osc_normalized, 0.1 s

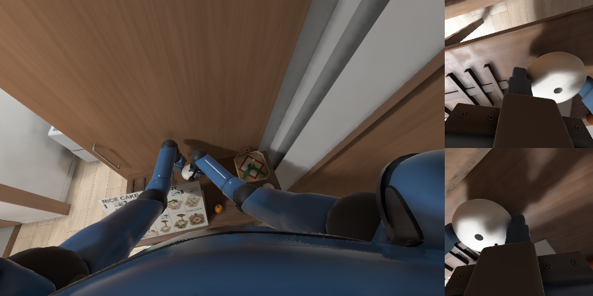R 493 62 50, 5 11 -99, -38 -92 -12, 0. L 539 170 52, -10 -3 -99, -38 -92 7, 0. Base. Camera 100 -9 956, 52 -8 -85, -16 -99 0

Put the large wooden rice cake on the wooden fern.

[-0.022, -0.106, 0.088, 0.000, 0.000, 0.000, 1.00, -0.017, -0.100, 0.095, 0.000, 0.000, 0.000, 1.00, 0.000, 0.000, 0.000]
